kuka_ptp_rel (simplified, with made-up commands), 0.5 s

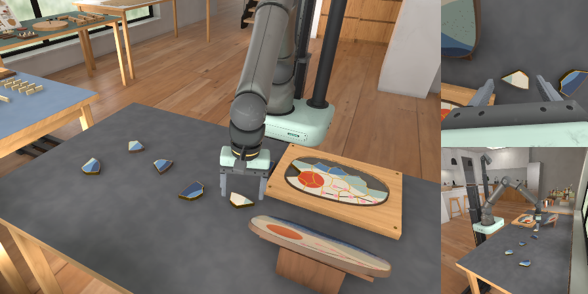R joints -12 36 -3 93 2 51 -11, 587 102 827, 0 0 -100, 34 -94 0, 82. Torso joints 412. Base. Camera 1115 303 1339, -74 -37 -56, -46 89 1

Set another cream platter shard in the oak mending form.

PTP_REL {A1 0.13, A2 2.17, A3 0.17, A4 0.96, A5 0.07, A6 -3.13, A7 -0.07}
